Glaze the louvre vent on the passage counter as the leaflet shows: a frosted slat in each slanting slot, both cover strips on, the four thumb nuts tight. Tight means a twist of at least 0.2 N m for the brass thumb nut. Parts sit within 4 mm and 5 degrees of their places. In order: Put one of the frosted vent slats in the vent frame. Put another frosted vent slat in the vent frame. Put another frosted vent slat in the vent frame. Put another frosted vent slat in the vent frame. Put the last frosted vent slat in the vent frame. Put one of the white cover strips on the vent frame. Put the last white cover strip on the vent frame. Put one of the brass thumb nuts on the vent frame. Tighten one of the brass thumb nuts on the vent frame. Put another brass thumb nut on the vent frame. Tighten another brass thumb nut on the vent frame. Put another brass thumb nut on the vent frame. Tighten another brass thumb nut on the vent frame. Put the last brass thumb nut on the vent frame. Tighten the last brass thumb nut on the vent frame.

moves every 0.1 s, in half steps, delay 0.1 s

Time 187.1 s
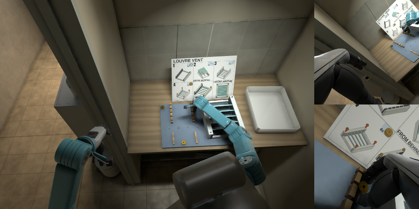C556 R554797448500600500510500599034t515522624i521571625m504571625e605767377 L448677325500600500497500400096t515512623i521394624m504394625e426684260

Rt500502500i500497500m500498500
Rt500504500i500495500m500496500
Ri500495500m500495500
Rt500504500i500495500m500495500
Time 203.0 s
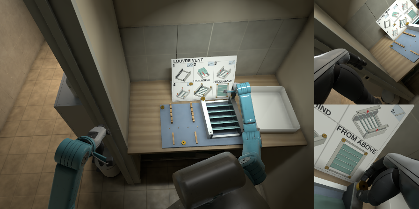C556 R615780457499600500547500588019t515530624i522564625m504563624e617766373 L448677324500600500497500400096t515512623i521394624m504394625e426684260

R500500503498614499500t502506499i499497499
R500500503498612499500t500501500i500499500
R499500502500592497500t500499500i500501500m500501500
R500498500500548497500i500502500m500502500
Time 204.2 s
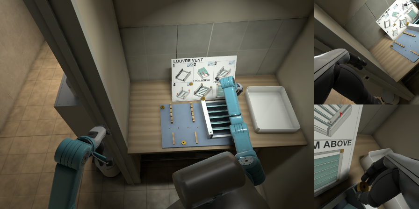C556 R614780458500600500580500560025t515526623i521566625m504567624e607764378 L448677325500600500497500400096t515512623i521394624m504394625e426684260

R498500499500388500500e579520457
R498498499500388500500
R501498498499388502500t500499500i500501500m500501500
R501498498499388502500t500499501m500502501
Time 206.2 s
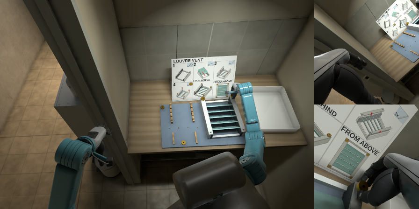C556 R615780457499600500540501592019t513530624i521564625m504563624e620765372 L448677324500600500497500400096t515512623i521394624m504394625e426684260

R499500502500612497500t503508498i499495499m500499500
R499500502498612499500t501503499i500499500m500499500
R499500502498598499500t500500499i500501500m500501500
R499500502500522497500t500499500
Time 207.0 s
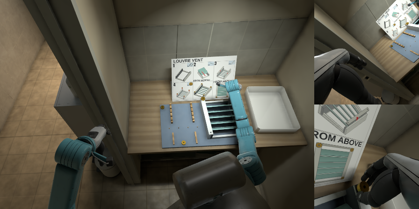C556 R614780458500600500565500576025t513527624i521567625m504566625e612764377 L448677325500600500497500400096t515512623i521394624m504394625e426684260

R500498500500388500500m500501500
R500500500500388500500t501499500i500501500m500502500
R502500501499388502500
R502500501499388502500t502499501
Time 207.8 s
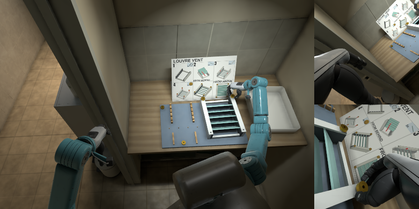C556 R614780458501600500424500566026t515526624i521567625m504567625e627753376 L448677325500600500497500400096t515512623i521394624m504394625e426684260

R500498500500476500500t500503500i500499500m500499500
R500498500500530500500t500506499i499498500m500498500
R501500498500560500500t501512497i499496499m500498499
R500500500500576500500e528562453
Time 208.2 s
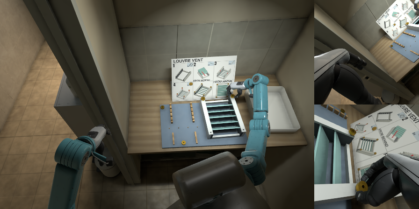C556 R615780457500600500426500567021t514528624i521565625m504565625e628751376 L448677325500600500497500400096t515512623i521394624m504394625e426684260

R497500500500594500500t502511497i500493498m500497499
R497500500502608501500t502510498e501554467
R499500502502612501500
R499500502500612500500
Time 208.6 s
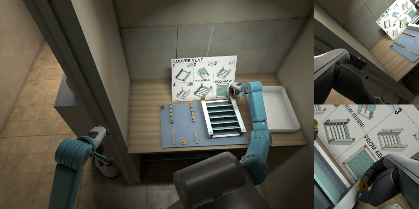C556 R615780457500600500480500598020t514529624i521564625m504563624e629760370 L448677325500600500497500400096t515512623i521394624m504394625e426684260

R498500503500612500500
R498500503500612500500
R499500502500614500500
R500500503500614497500t502505499i500497499m500499500
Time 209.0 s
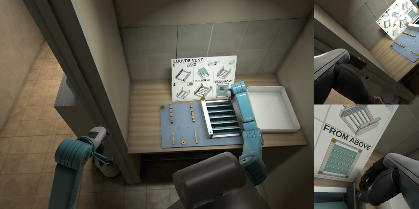C556 R614780458499600500566501575019t513529624i521563625m504563624e617763375 L448677324500600500497500400096t515512623i521394624m504394625e426684260

R500500503500612497500t500499500i500501500m500499500
R500498500500588497500m500501500
R498498499500544497500t500499500i500502500m500502500
R498498499498512499500
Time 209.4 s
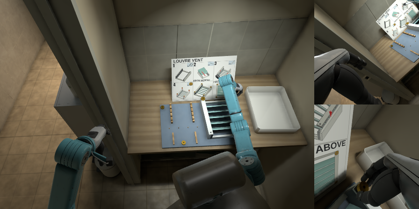C556 R614780458500600501597500524022t513527624i521565625m504564625e603757383 L448677325500600500497500400096t515512623i521394624m504394625e426684260

hold
R500500500
R500502500500476500500t500498500i500502500m500502500
R500502500500432500500
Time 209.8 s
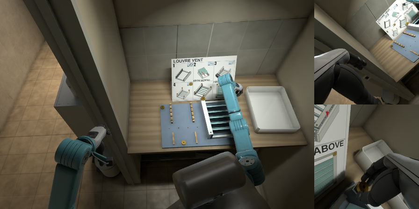C556 R614780458500600500597500526023t513527624i521566625m504565625e602756384 L448677325500600500497500400096t515512623i521394624m504394625e426684260

R501500498500400500500
R501500498500390500500t501499500m500502500
R500500500500388500500t502499500
R500498500500388500500i500501501m500502501
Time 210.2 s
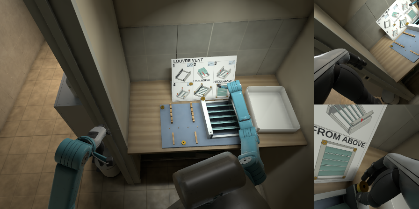C556 R614780458500600500548500588027t514525624i521567625m504568625e620764373 L448677325500600500497500400096t515512623i521394624m504394625e426684260

R501498498500388500500
R501498498499388502500
R502498501500388503500
R502498501500388503500
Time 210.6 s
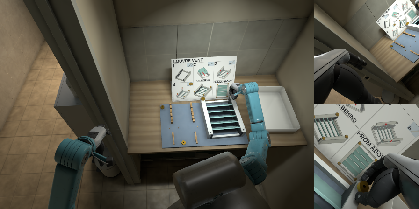C556 R614780457501600499469501595029t515525624i522568626m504569625e629760370 L448677325500600500497500400096t515512623i521394624m504394625e426684260

R502498501502396501500i500499500m500499500
R502498501502414501500t501505499i499496499m500498499
R502500501500428503500t500502500i500497500m500497500
R500500500500450500500t500504500i500496500m500496500
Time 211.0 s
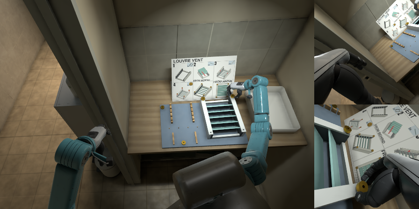C556 R615780458500600500417500556025t515527624i521566625m504567625e626747379 L448677325500600500497500400096t515512623i521394624m504394625e426684260

R497500500500498500500t500498500i500501500m500501500
R500500500500544500500t500503499i500498499m500500499e519552469
R500500500500566500500t501508498i500496498m500499499
R500500500500584500500t501509498
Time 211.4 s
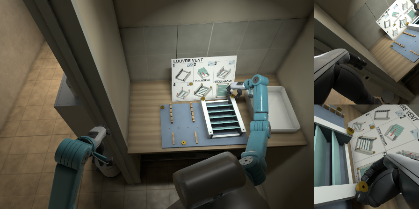C556 R614780458500600500425500566024t515527624i521565625m504567625e626749378 L448677325500600500497500400096t515512623i521394624m504394625e426684260

R500500500500600500500t501509499i499495499
R500500500500610500500t502509498i499495499m500499500e497548473
R499500502500612500500i499494499m500498500
R498500503502612501500t502509498i500492498m500497500
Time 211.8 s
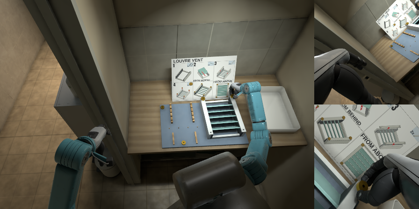C556 R615780457501600499498501600020t514529624i521564625m504564624e628763370 L448677324500600500497500400096t515512623i521394624m504394625e426684260

R499500502502612501500
R499500502500614500500t503510498
R499500502498614499500t503508498i499495498e410488545
R499500502498612499500t501503500i499498500m500500499
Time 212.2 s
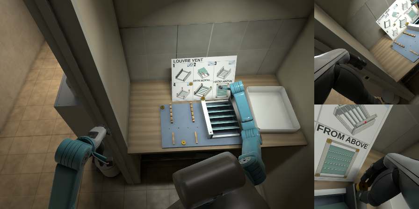C556 R615780458500600500565500576020t514529624i522563625m504563625e619764374 L448677324500600500497500400096t515512623i521394624m504394625e426684260

R499500502500602500500t500501500i500501500m500501500
R499500502498530499500t500499500i500501500m500502500
R499500502498444499500t501499500i500502500
R501502498498398499500t501498500i500502500m500502500
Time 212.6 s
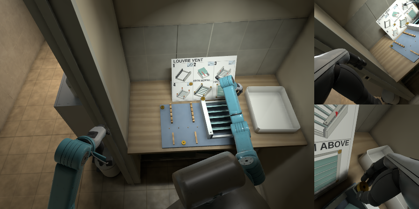C556 R614780458500600500586500551023t513527624i521565625m504565625e608761380 L448677325500600500497500400096t515512623i521394624m504394625e426684260

R500500497500388500500
R498500499500388500500t500499499
R500500500500388500500t500499500i500501500m500502500
R500500500499386502500t501499500i500501500m500502500
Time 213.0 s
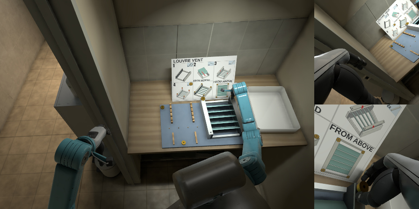C556 R614780458501600500522500598026t514526624i521567625m504566625e623765371 L448677325500600500497500400096t515512623i521394624m504394625e426684260

R500498500499386502500i500502500
R502498501500388503500
R502498501500390503500t501502500i500499500m500499500
R502498501500404503500i500499500m501500500
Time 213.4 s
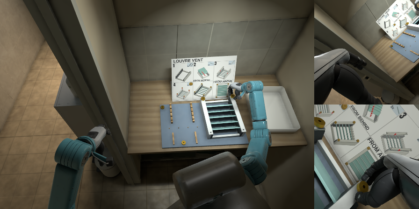C556 R614780458501600500443501582028t515525624i521568625m504568625e629756373 L448677325500600500497500400096t515512623i521394624m504394625e426684260

R500498500500420503500t501506499i500497499m501499500
R500500500500430500500t500499500i500497500m500497500
R500498500500468500500t500502500i499500500m500500501
R500498500500520500500t500505499i500498500m500499500
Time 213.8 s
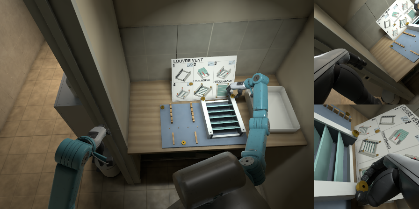C556 R614780458500600500413500549025t515527624i521566625m504566625e625746380 L448677325500600500497500400096t515512623i521394624m504394625e426684260

R501500498500556500500t501511498i500496499m500499499
R500500500500574500500t501511498i500495499
R497500500500592500500t502510498i500494499m500497500e521560456
R497500500500604500500m500498500
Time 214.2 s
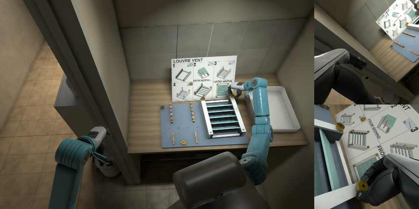C556 R615780457501600499441501581021t514529624i521565625m504565624e629753374 L448677325500600500497500400096t515512623i521394624m504394625e426684260

R497500500502610501500t502510498m500498500
R499500502502612501500t503511497i499493498m500498499
R498500503500612500500
R498500503500612500500
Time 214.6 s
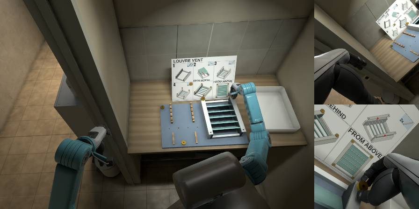C556 R615780457500600500527500596019t513530624i521564625m504563624e626763371 L448677324500600500497500400096t515512623i521394624m504394625e426684260

R498500503500614500500m500499500
R500500503500614500500t502507499i500496499
R500500503500612497500t500501500i500499500m500500501
R499500502500596497500t500499500i500501500m500501500
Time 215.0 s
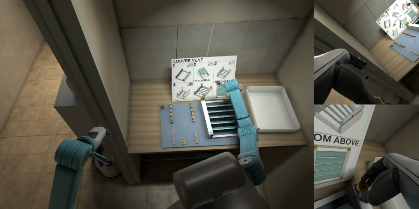C556 R615780458499600501589501546020t513528624i521564625m504563624e610760380 L448677324500600500497500400096t515512623i521394624m504394625e426684260

R497498500500554497500i500502500m500502500
hold
hold
R500500500
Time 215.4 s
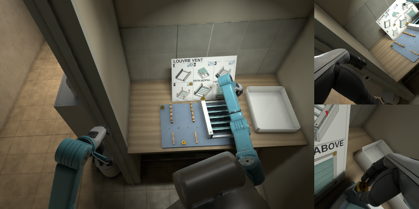C556 R614780458500600501597500524023t513528624i521566625m504565624e604756384 L448677325500600500497500400096t515512623i521394624m504394625e426684260

R500502500498482499500t500498500i500502500m500502500
R500502500499442502500
R500500500499406502500
R503498500500390500500t501499500m500501500
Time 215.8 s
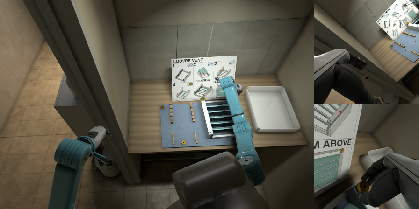C556 R614780458500600500587500549026t513526624i521567625m504566624e608759381 L448677325500600500497500400096t515512623i521394624m504394625e426684260

R501500498500388500500t502499500m500501500
R500500500500388500500i500501500m500502500
R500498500500388500500m500502501
R500498500500388503500
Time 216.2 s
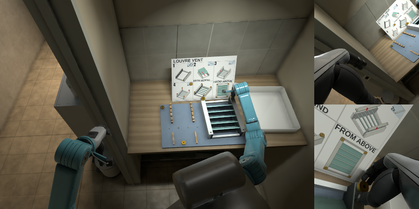C556 R614780458501600499513500599028t515525624i521568625m504568625e627763370 L448677325500600500497500400096t515512623i521394624m504394625e426684260

R500498500500388503500
R502498501500388503500
R502498501500394503500t500503500i500497500m500496500
R502498501502410501500i500499500m500499500
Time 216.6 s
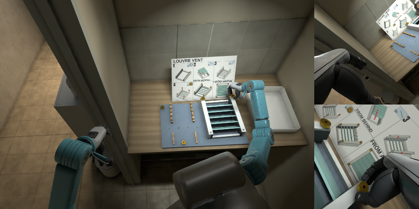C556 R614780458501600499445501584029t515525624i521569625m504569625e631757371 L448677325500600500497500400096t515512623i521394624m504394625e426684260

R502498501502426501500t500500501i500501500m500499500
R500500500500442500500t500499500i500497500m500497500
R500500500500488500500t500503499i500499500m500498499
R500500500500536500500t501508498i500496499m500497499e518542474
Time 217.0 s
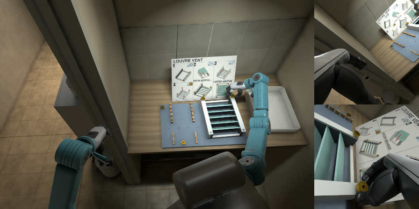C556 R614780458500600500414500551025t515526624i521566625m504565625e625745380 L448677325500600500497500400096t515512623i521394624m504394625e426684260

R501500498500562500500t501513497i500495499m500497499
R500500500500582500500i500495499
R497500500500598500500i500495499e518556457
R497500500500608500500t502510498i499494499m500498500
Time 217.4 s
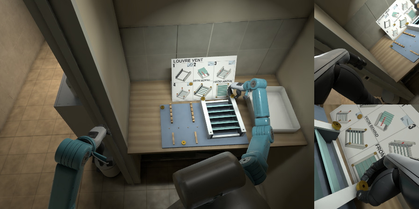C556 R615780457501600500455501589020t514530624i521564625m504563624e631757371 L448677324500600500497500400096t515512623i521394624m504394625e426684260

R499500502500612500500
R499500502500612500500m500497499
R499500502500612500500t503511497i500493498
R500500503501612498500t503510498i500494498
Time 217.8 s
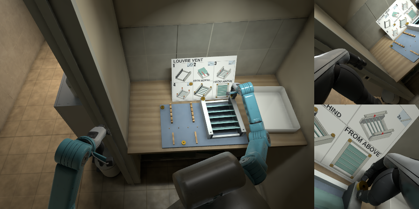C556 R614780457499600499534501594019t514530624i521564625m504563625e625763371 L448677325500600500497500400096t515512623i521394624m504394625e426684260

R500500503501614498500t503508498e410498545
R500500503500614500500t501504499i500498500m500499500
R499500502498610499500t500501499i500501500m500501500
R499500502500546497500t500500499i500502500m500502500
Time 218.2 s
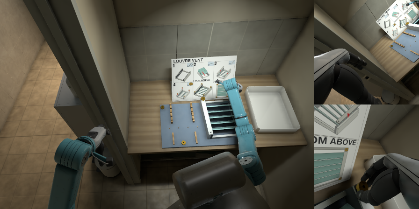C556 R615780458499600501592501539020t513528624i521564625m504563625e607759381 L448677325500600500497500400096t515512623i521394624m504394625e426684260

R497500500500460497500t501499500i499503500m500503500
R501500498498406499500t500498500i499503500m500502500
R501500498498390499500t500497500m500502500
R500500500500386500500i500501500
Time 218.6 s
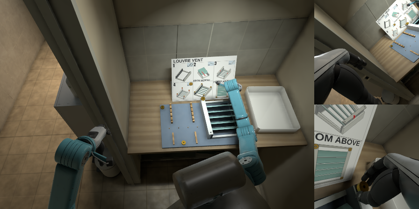C556 R614780458500600500562500578025t514526624i520567625m504566625e617764375 L448677325500600500497500400096t515512623i521394624m504394625e426684260

R500498500500386500500m500502500
R501498498500388500500t501499500i501501500m500502500
R500498500499388502500
R502500501499388502500t501500501
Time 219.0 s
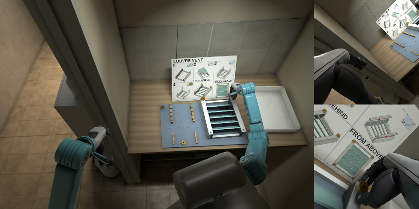C556 R614780457501600500495500600028t514525624i521568625m504568625e627763370 L448677325500600500497500400096t515512623i521394624m504394625e426684260

R502498501500388503500t501499501m500500501
R502498501500400503500i500501500m500501500
R502498501502418501500t501504499i500498500m500499500
R502500501500430500500t500504500m500497500
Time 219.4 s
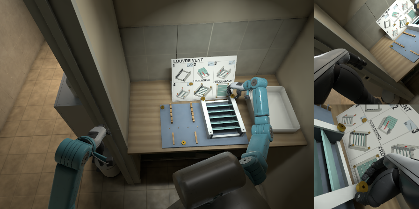C556 R614780458500600500428500569030t515524625i521569625m504569625e629753375 L448677325500600500497500400096t515512623i521394624m504394625e426684260

R500500500500458500500t500505500i500497500m500496500
R498500499500508500500t500500501i500497500e496518495
R498500499500550500500t500502499i499500500m501500500e516562467
R500500500500570500500t500506498i500498499m500500499
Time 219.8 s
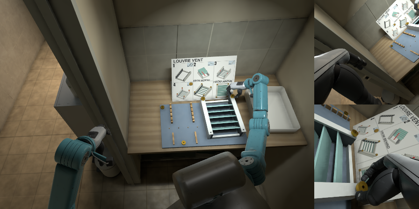C556 R614780457500600500418500558024t515527625i521565625m504565625e625747380 L448677325500600500497500400096t515512623i521394624m504394625e426684260

R500500500500588500500t501511497i500496499m500499499
R500502500500604500500t501511497i500495499m500498499e505560462
R497500500500610500500t502511498m500498500
R496500502500612500500i499495499m500498500
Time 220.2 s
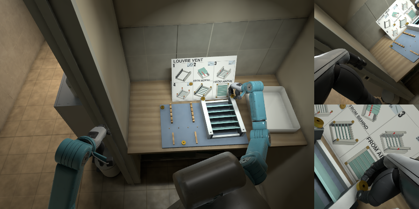C556 R615780457500600499482501598020t514530624i521565625m504564624e627762370 L448677324500600500497500400096t515512623i521394624m504394625e426684260

R498500503500612500500t503510498i499494499m500498500
R500500503500612500500
R500500503501612498500
R499500502501612498500
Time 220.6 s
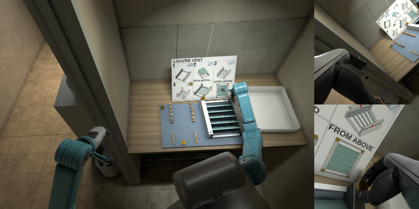C556 R615780457499600500560500580019t514529624i521564625m504563624e617765374 L448677324500600500497500400096t515512623i521394624m504394625e426684260

R499500502498614499500
R500500503498602499500t503509498i500495499
R499498502500562497500i500496499
R500498500500522497500t504508498
